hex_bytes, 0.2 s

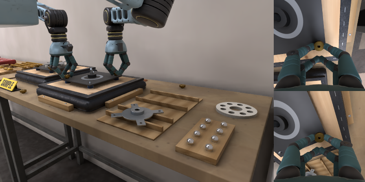R -86 168 813, 0 100 0, 88 0 48, 18, tips 19 -17 130, 19 17 130, -19 5 126, -19 -6 126. L -311 169 813, 0 100 0, -71 0 -70, 18, tips 19 16 131, 19 -18 131, -19 -5 127, -19 5 128. Base. Camera 255, -1 30 95, 100 3 0

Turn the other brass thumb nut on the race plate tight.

8157A17F68077FFD4FF928008008008008008008008008008008008008127A48087FD802D3FF99800800800800800800800800800800800800800800800
